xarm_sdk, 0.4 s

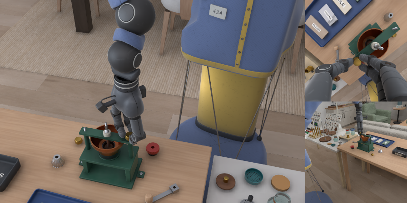R 730 -119 183, -1 0 -100, -59 -81 0, 14, tips 0 -19 176, 15 18 177, -15 19 178. Camera 1332 227 925, -68 -31 -67, -41 91 0
arm.set_servo_cartesian([730.2, -118.7, 182.5, 179.7, 0.3, -36.1])
arm.set_gripper_position(81)
arm.move_thumb(0.0, -18.6, 175.9)
arm.move_index(15.2, 18.1, 177.4)
arm.move_middle(-15.2, 18.7, 178.0)

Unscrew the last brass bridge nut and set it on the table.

arm.set_servo_cartesian([727.2, -118.0, 182.5, 180.0, 0.1, 9.6])
arm.set_gripper_position(1)
arm.move_thumb(0.0, -9.7, 172.6)
arm.move_index(15.2, 10.1, 175.0)
arm.move_middle(-15.2, 10.7, 175.4)
